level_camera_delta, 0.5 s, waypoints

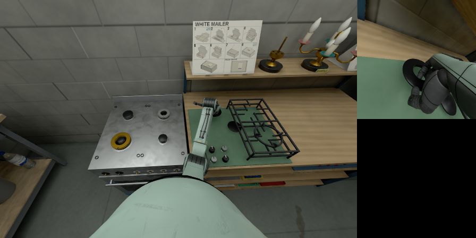R 236 721 634, 1 100 1, 60 -1 80, 11, tips 24 35 127, 23 79 131, 8 53 76, -13 51 68. Base. Head -1 50. Camera 1641, 0 77 64, 100 0 0

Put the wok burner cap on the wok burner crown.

R386486459500500499489t503520492i505475484m500500500r500500500 B500500499
